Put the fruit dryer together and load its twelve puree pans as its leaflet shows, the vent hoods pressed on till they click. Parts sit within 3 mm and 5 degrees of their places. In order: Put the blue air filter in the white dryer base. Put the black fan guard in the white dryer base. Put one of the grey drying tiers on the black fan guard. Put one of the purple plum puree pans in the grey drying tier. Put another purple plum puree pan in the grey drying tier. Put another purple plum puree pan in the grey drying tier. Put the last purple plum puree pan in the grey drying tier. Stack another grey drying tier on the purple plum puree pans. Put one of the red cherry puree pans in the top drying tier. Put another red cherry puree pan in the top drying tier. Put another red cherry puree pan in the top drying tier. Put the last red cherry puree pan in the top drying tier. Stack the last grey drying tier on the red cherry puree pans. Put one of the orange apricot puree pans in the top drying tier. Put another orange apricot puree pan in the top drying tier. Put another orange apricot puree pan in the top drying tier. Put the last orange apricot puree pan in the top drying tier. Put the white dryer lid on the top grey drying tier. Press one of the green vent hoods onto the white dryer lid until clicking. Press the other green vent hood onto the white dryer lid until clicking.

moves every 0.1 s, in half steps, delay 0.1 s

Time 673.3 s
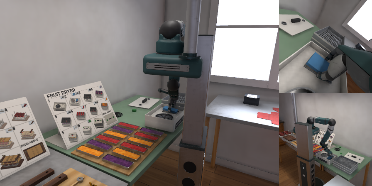C515 R560619589488599510549497587029t515516625i515575625m506545563e567488592

hold
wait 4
R502502500498498498500
R504504500
R504508500498498498500t500519496i503480495
R502512500498498498500
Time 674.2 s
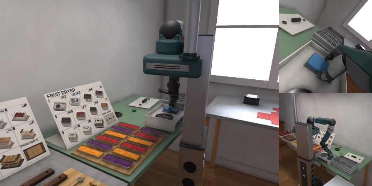C515 R560619589489599509549497587029t515516625i515575625m506545563e567488592

R500512500
R500512500
hold
Rt499521497i502482496
R498512500t501521497
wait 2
R498506500
R498502500
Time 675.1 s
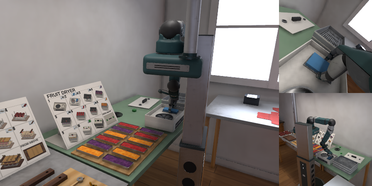C515 R560620589490599509548497588030t516514624i516573625m506545563e567489592

R498498500
R498494500
R500494500
hold
hold
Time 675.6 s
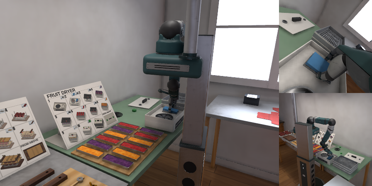C515 R560619589490599508548498588029t516515624i516574625m506545563e567487592

hold
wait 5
R500502502498498500500
R500502502498496498500
R500506502498496498500
R500510502
